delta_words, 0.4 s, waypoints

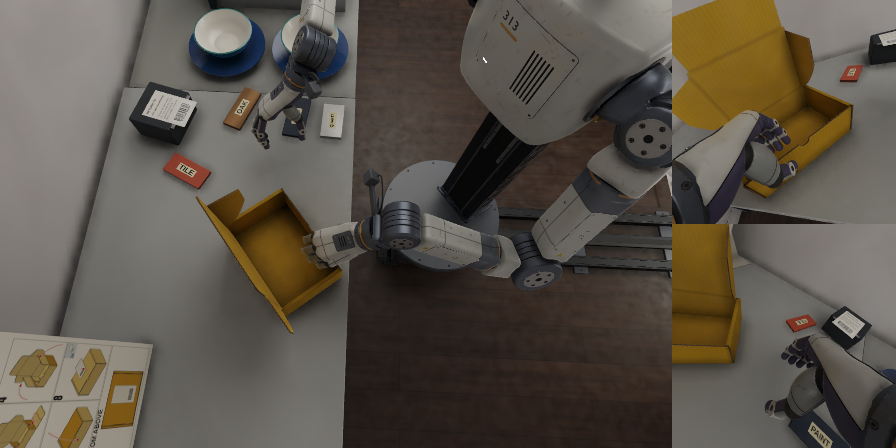R -112 843 501, 12 94 -33, -98 6 -19, 69, tips 15 5 124, 21 89 125, 4 89 125, -13 89 121, -27 91 109. L -20 860 260, -25 94 24, 92 15 36, 26, tips 17 -27 124, 22 -69 125, 4 -66 125, -13 -67 122, -28 -66 109. Base. Camera 1728, 1 95 33, 100 -1 0

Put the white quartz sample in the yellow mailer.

R right 49 down 19 away 52 tipaway 15 cw 9 tipleft 2 open 1t500500500i500500500m500501500r500500500l500500500 L right 38 up 51 near 61 ccw 1 tipright 4 open 13t498507501i499495500m500493501r500493500l500488500 B500500500
